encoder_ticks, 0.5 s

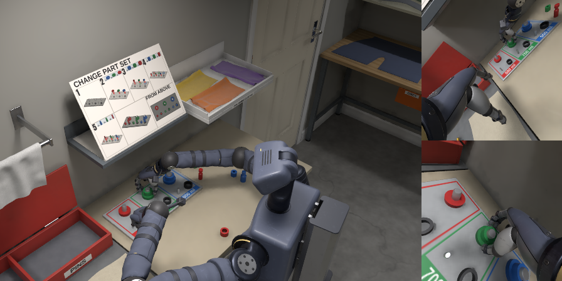R joints 66 29 -66 82 44 -69 40, 669 -127 45, 0 0 -100, 99 16 0, 52, tips 15 13 124, 24 80 126, 6 80 125, -10 41 66, -21 39 59. L joints 117 57 -107 130 76 -61 54, 459 150 189, 0 0 -100, -91 42 0, 96, tips 15 12 123, 23 -102 125, 6 -106 125, -10 -40 67, -21 -39 61. Torso joints 619. Base. Camera -209 986 1431, 36 -70 -62, -87 -49 4
2795,2380,1301,2981,2549,1264,2508,52,15,13,124,24,80,126,6,80,125,-10,41,66,-21,39,59,3376,2698,834,3525,2909,1354,2658,96,15,12,123,23,-102,125,6,-106,125,-10,-40,67,-21,-39,61,619,0,0,2048

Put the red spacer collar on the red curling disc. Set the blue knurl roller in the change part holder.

2820,2390,1318,3005,2575,1227,2497,52,14,13,124,24,80,126,6,80,125,-10,41,65,-21,39,59,3374,2697,834,3527,2909,1357,2657,64,15,-8,125,23,-84,125,6,-83,125,-10,-40,67,-21,-39,61,619,0,0,2048
